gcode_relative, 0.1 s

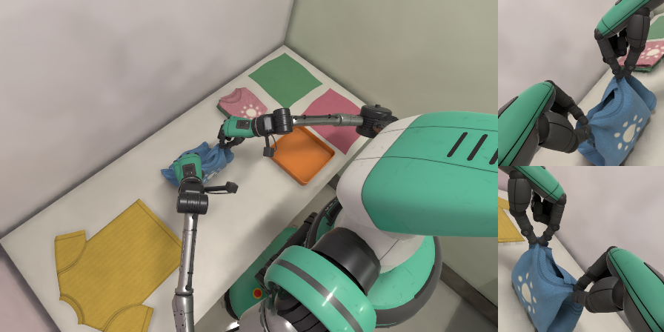R 488 -10 178, 23 25 -94, 78 53 33, 0, tips 13 39 125, 17 51 126, 6 45 63, -10 43 56, -22 42 51. L 482 109 178, 24 -24 -94, -81 48 -33, 0, tips 16 -39 123, 17 -53 124, 7 -45 63, -10 -43 56, -22 -41 51. Base. Camera 140 344 992, 26 -39 -88, -71 -69 10

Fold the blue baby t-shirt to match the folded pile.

T1 G91 G1 X-8.0 Y0.4 Z-7.0 A-0.1 B-0.2 C0.1 S0.4
T2 G91 G1 X-8.2 Y0.1 Z-6.4 A-0.1 B-0.2 C0.1 S0.0
